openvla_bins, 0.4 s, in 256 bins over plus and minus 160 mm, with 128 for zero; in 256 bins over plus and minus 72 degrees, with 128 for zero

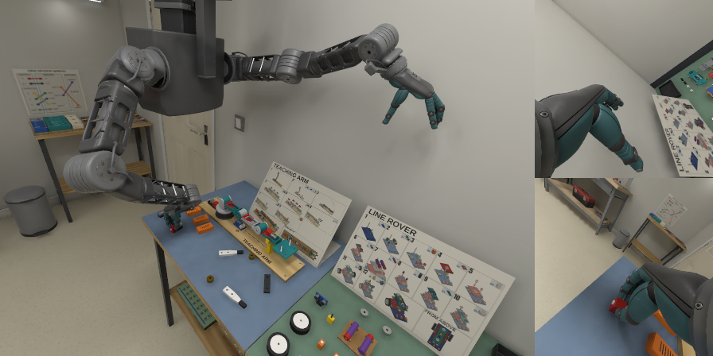R -404 206 1043, -10 87 48, -81 -36 47, 16, tips 15 30 124, 24 60 125, 6 62 125, -10 40 63. L 391 -154 664, 15 79 59, -85 -19 48, 96, tips 15 12 123, 21 -106 124, 4 -106 125, -13 -107 122. Base. Camera 1591, 10 -88 -47

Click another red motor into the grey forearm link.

146 104 115 127 137 133 2 128 128 128 128 127 128 129 127 128 128 129 124 128 128 128 128 128 128 255 128 128 128 128 128 128 128 128 128 128 128 128 128 128 128
